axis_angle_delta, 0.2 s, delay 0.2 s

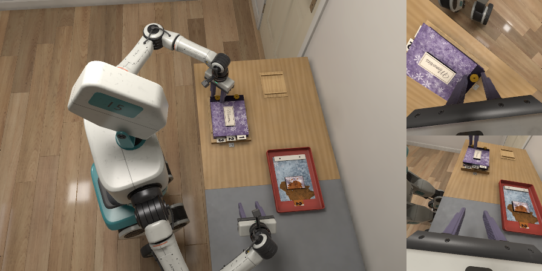R 397 -301 908, 19 64 -74, 96 -29 0, 54. L 490 225 863, 0 0 -100, -49 87 0, 42. Base. Camera 108 -504 2193, 17 39 -91, 93 -37 1

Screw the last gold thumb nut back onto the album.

left position: 0.0 0.6 3.8; gripper: 8.2
base: 0.0 0.0 0.0
